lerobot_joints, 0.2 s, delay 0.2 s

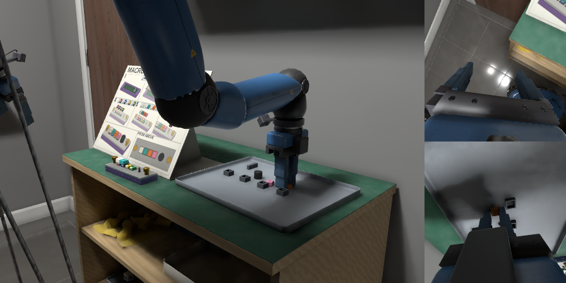R joints 22 17 78 0 -95 97, 506 -386 20, 0 0 -100, -87 48 0, 21. L joints 20 -8 127 0 -91 150, 444 350 148, 44 16 -88, -12 -96 -24, 94. Torso joints 705. Camera -311 -495 329, 91 32 -25, 33 -94 0
{"right_j1.pos": 21.8, "right_j2.pos": 16.7, "right_j3.pos": 78.4, "right_j4.pos": 0.0, "right_j5.pos": -95.3, "right_j6.pos": 97.2, "right_grip.pos": 23, "left_j1.pos": 20.3, "left_j2.pos": -7.9, "left_j3.pos": 126.7, "left_j4.pos": 0.1, "left_j5.pos": -90.7, "left_j6.pos": 149.8, "left_grip.pos": 100, "t1.pos": 705.1}

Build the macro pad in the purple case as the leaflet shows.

{"right_j1.pos": 21.9, "right_j2.pos": 16.5, "right_j3.pos": 78.3, "right_j4.pos": 0.3, "right_j5.pos": -94.6, "right_j6.pos": 96.6, "right_grip.pos": 0, "left_j1.pos": 20.3, "left_j2.pos": -7.9, "left_j3.pos": 126.7, "left_j4.pos": 0.1, "left_j5.pos": -90.7, "left_j6.pos": 149.7, "left_grip.pos": 100, "t1.pos": 705.1}
